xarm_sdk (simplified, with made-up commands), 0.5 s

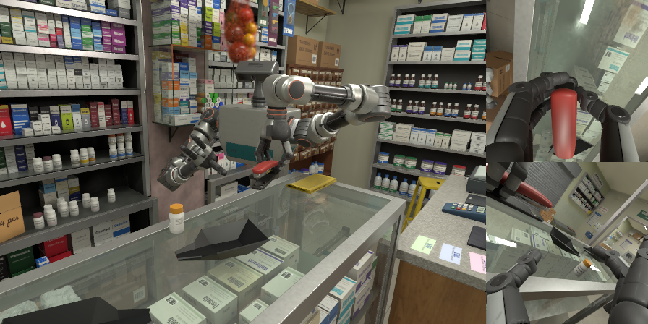R 600 155 1203, 56 83 3, 60 -43 68, 74, tips 0 -47 145, 23 102 130, 0 44 146, -23 103 129. L 511 322 1205, 0 0 -100, -5 100 0, 22, tips 0 17 143, 23 -7 142, 0 -22 147, -23 -21 147. Base. Camera 1328 718 1465, -82 -51 -27, -54 84 3
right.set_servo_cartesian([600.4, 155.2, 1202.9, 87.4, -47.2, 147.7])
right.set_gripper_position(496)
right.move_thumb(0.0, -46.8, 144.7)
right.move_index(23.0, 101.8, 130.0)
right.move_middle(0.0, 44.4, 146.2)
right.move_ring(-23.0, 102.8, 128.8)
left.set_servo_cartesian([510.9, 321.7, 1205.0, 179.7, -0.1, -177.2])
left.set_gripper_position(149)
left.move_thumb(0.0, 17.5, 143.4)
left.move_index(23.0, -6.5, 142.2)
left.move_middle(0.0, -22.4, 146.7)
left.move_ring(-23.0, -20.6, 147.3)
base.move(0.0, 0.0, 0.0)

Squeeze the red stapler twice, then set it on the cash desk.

right.set_servo_cartesian([551.5, 183.7, 1220.4, 84.9, -27.2, 152.0])
right.set_gripper_position(497)
right.move_thumb(0.0, -47.0, 144.6)
right.move_index(23.0, 103.4, 129.2)
right.move_middle(0.0, 44.8, 146.2)
right.move_ring(-23.0, 101.9, 129.0)
left.set_servo_cartesian([482.7, 321.8, 1224.7, 179.7, -0.1, -193.0])
left.set_gripper_position(50)
left.move_thumb(0.0, -1.5, 135.4)
left.move_index(23.0, -6.4, 142.2)
left.move_middle(0.0, -3.8, 140.7)
left.move_ring(-23.0, -2.6, 139.3)
base.move(-0.1, 0.0, 0.0)
